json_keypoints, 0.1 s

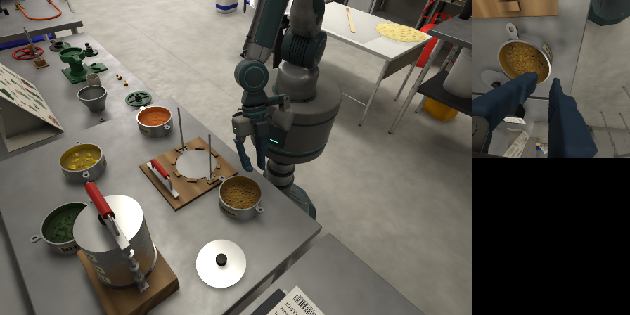R 444 159 119, 15 36 -92, -91 42 1, 25. Camera 922 469 707, -54 -45 -71, -67 74 5
{"arm": {"points": [425.8, 116.3, 229.3, 464.7, 149.6, 118.5, 423.6, 168.5, 118.9]}}

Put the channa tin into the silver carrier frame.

{"arm": {"points": [426.3, 120.5, 215.6, 465.7, 153.7, 104.9, 424.6, 172.7, 105.2]}}
